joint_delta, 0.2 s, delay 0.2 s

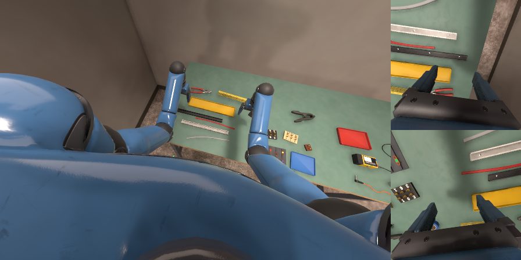R joints -5 26 80 0 -106 5, 584 -173 145, 0 0 -100, 0 100 0, 94. L joints 5 22 91 0 -114 -7, 557 257 178, 0 0 -100, 3 100 0, 83. Torso joints 815. Camera 86 18 867, 38 12 -92, 30 -95 0

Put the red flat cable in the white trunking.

R560498493500509440500 L438485493500522416449
